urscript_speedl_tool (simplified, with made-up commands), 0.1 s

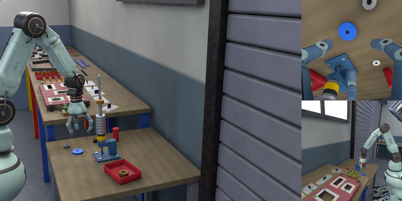R -356 640 1582, 5 100 -7, 58 3 81, 77, tips 0 -46 147, 40 23 147, -41 23 146. Base. Camera 753, 0 29 96, 100 0 0

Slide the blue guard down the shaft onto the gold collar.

speedl(in_tool([0.043, -0.026, 0.194, -0.08, 0.20, 0.14]), a=5)
rq_move(117)
set_thumb([0.000, 0.000, 0.000])
set_index([0.000, 0.000, 0.000])
set_middle([0.000, 0.000, 0.000])
set_base([0.000, 0.000, 0.00])
